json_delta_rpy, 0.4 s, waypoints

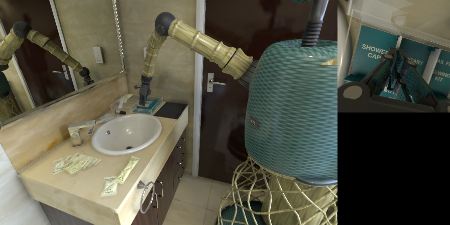R 615 -820 53, 23 -11 -97, -47 -88 -1, 3. Base. Camera 633 553 634, -15 -88 -45, -98 18 -4

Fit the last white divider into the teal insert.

{"arm": {"position": {"x": 0.2, "y": -0.6, "z": -7.5}, "rotation": {"roll": -0.1, "pitch": 0.0, "yaw": 0.1}, "grip": 0.00}}
